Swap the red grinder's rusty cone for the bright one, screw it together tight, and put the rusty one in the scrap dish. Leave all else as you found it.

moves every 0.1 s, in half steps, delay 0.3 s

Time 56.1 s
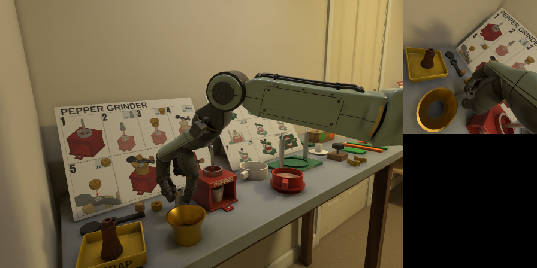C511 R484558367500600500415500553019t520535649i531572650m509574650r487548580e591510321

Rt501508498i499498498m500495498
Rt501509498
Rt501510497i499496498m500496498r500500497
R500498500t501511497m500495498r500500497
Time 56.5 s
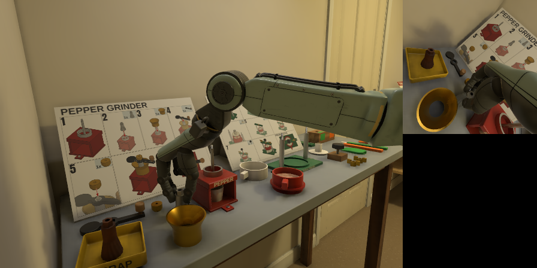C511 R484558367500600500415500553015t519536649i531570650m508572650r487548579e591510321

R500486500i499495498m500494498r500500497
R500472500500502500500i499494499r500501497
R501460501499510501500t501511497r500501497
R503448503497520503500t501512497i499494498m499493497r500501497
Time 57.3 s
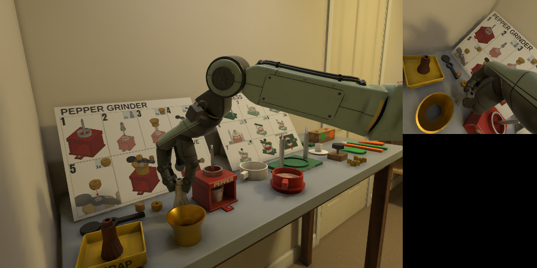C511 R485552367499600499418500558014t520537648i531570650m508572650r487549571e591510322

R523430517497534506500i498492497
R529434522497534506500
R534438525496534504500
R540444528496534504500
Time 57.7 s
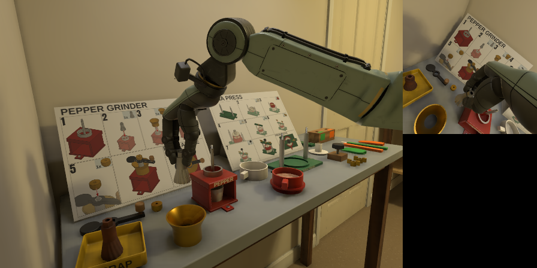C511 R488535370493600497437498578013t520538648i532570650m508571650r487551568e589510322

R546450533496534504500
R549458539496534504500
R553470540497532506500
R551484539499530504500
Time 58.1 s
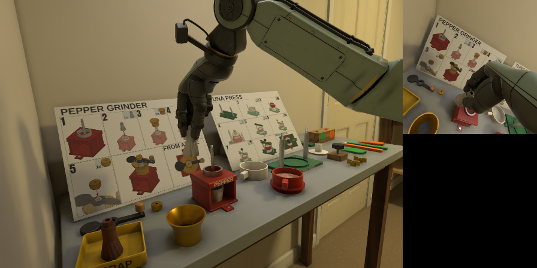C511 R495521375487599497460498592013t520538648i531570650m507571650r486552568e587510323

R537504528497524503500
R521516515499516501500
R510514507
hold
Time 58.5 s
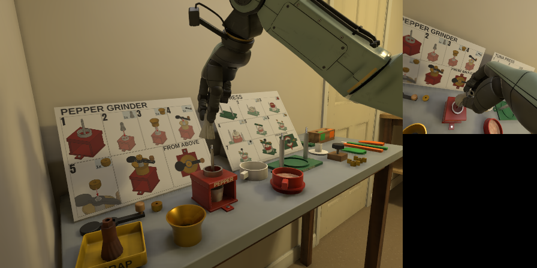C511 R506515383482598498483499599013t520538648i531570650m507571650r486552568e587510323

hold
hold
R497506497501500501500
R496512496503502503500
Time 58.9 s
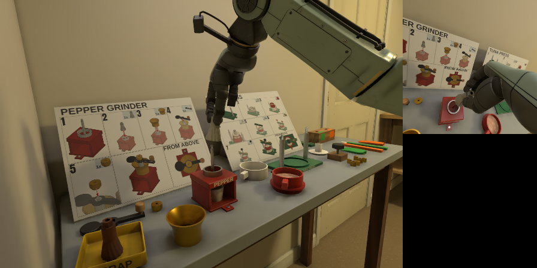C511 R509517385481598499491500600013t520538648i531570650m507571650r486552568e589510322

R497512497
R500510500501500501500
R500508500
R500508500
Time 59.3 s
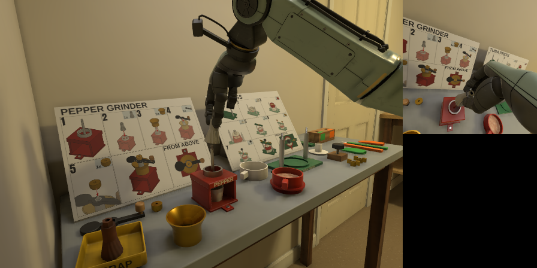C511 R508518385480598500491498600013t520538648i531570650m507571650r486552568e590510322

R501506501
R504506501
R504504499
R503504500
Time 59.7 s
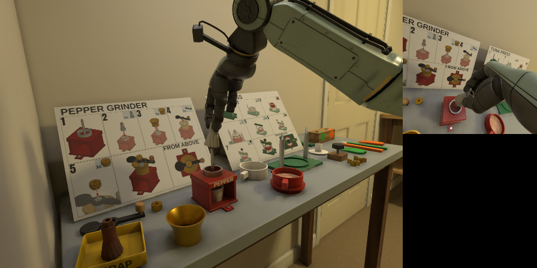C511 R508521385480598500491498600013t520538648i531570650m507571650r486552568e592510321

R500506500
R499508499500500497500
R492506500500500489500
R484504499503500480500
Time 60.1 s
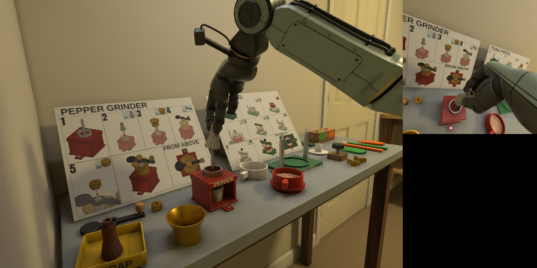C511 R508522385480598500491498600013t520538648i531570650m507571650r486552568e593510320

R482504496503500477500
R483506497501500479500
R490508499500500486500
R496510499
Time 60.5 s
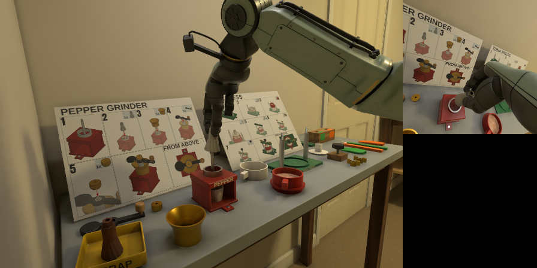C511 R506524385490599502491497600013t520538648i531570650m507571650r486552568e589510322

R500516500500500497500
R501524499
R500526500
R500526500
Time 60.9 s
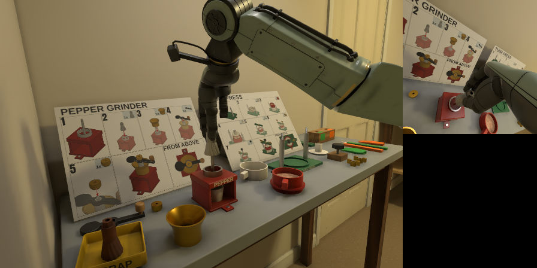C511 R505526385499600502491498600013t520538648i531570650m507571650r486552568e583510325

R500526500
R501526499
R501524499
R500522500
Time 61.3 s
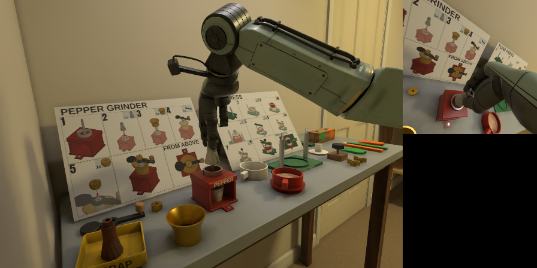C511 R505533385500600502491498600013t520538648i531570650m507571650r486552568e585510324

R500518500
R500512500
R500506500
hold
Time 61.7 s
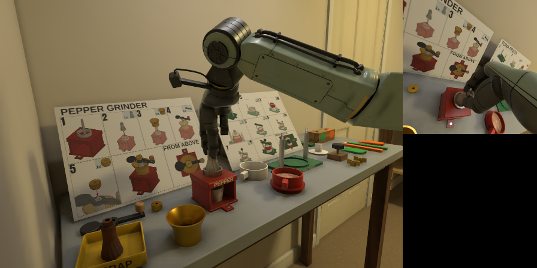C511 R505537385500600502491498600013t520538648i531570650m507571650r486552568e587510323

hold
hold
R501498499501502501500t502507498i499496498m500497498
R501498499501504501500t500499500i500499500m500499500
R500498500500504500500i500501500m500501500
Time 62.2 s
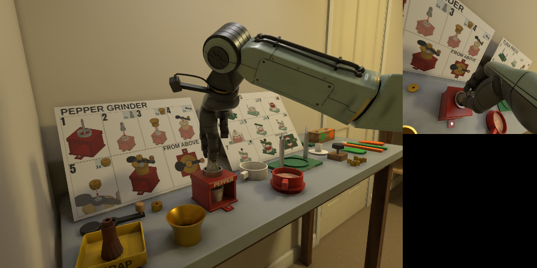C511 R505540385499600502491498600013t520538648i531570650m507571650r486552568e588510323

hold
Rt500499500i500501500m500501500
Ri500501500m500501500
Rt500495500i500505500m500506500r500500501
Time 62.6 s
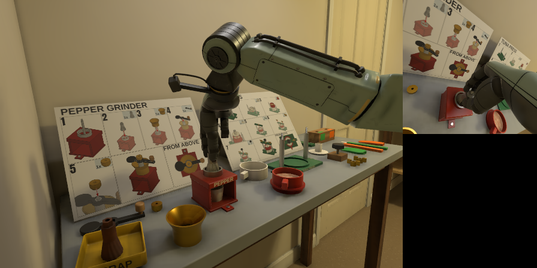C511 R505539385499600503493497600016t520536649i532571650m507572650r486552568e588510323

Rt500492500i499511500m500511500r500498505
Rt500490500i499513500m500513500r500499506
R500498500t500489500i499513500m501511500r500499506
R501478499500498500500t500489500i500511500m501510500r501499506
R501458496500496503500t500489500i500511500m500510500r501498505
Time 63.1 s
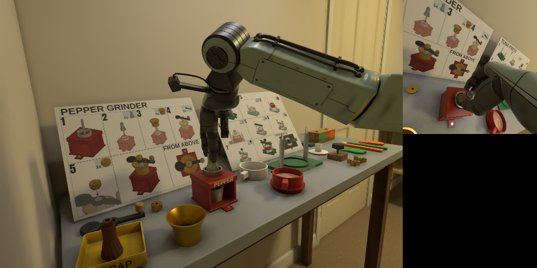C511 R505539385499600502493497600030t519530649i531579650m507580650r486551570e587510323

R500444483500506508500t500489500i500511500m500511500r501498504
R501442465503520514500t500489500i500511500m500511500
R498462442504526518500t500488500i500511500m500511500
R495490422504528518500t500488500i500511500m500511500r500500501
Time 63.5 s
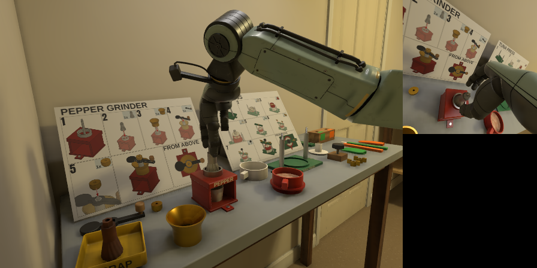C511 R505535384498600503492497600054t519519649i531592650m508592650r487549577e587510323

R493512415504528518500t500488500i500511500m500511500
R492526417503528520500t500491500i500509500m500509500
R489536422502528518500t500496500
R488546427502528518500
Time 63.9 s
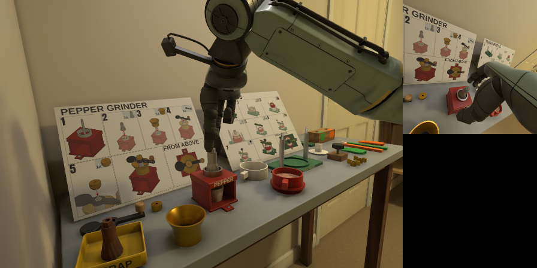C511 R504526373486599507510494599082t519505649i531606650m508606650r487548579e589510322

R485554432503528520500t500501500
R484562439502528521500
R480566452500526520500
R480568466500524517500
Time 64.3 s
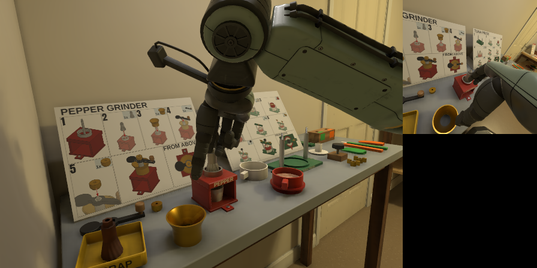C511 R501535354472595516535494593099t519497649i531615651m508615650r487548580e592510322

R480558483502520513500
R484540496502514510500
R493520502
hold
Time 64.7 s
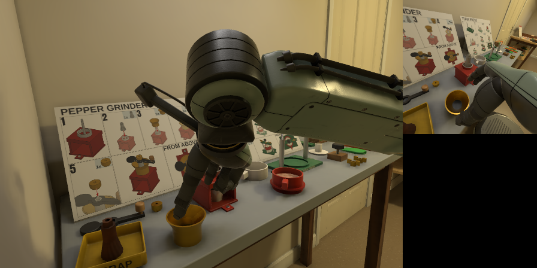C511 R496549345463589525553498585098t519497649i531615651m508615650r487548580e588510321

hold
hold
hold
R494514503t500503500i500499500m500497500
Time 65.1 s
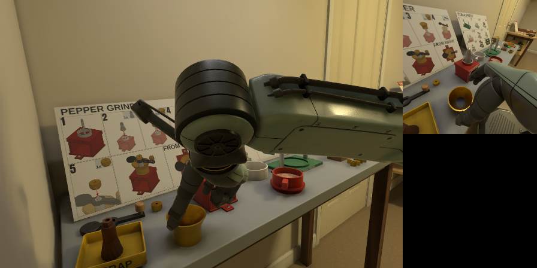C511 R495553345461588528557499582098t519497649i531615651m508615650r487548580e586510320

R490526507t500504500i500497500m500496500
R486534511t500504500m500496500
R483536512t500504500m500496500
R487532510t500504500i500498500m500496500
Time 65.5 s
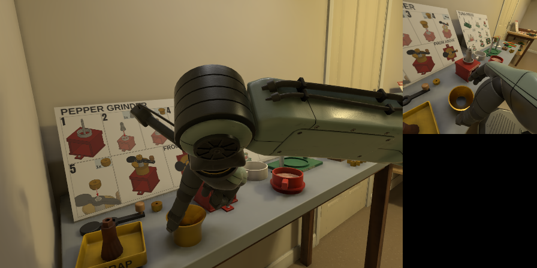C511 R494555345461588527557500582096t519499649i531614651m508613650r487548580e586510320

R492522506t500504500i500498500m500495500
Rt500504500i500498500m500495500
R500502500t500504500i500497500m500495500
Rt500504500m500495500
